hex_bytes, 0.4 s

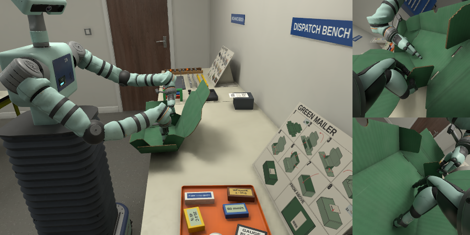R -81 574 1038, 5 100 0, 6 0 100, 61, tips 13 -11 102, 13 88 104, 5 37 62. L -41 520 1185, 15 99 0, -5 1 100, 0, tips 15 -35 89, 16 -47 91, 5 -36 54. Base. Camera 585, -2 41 91, 100 5 0

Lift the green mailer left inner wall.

8048027FE8008008006C980080080080080080080080080093B7E385D7F87FD84FFFF800800800800800800800800800800800800
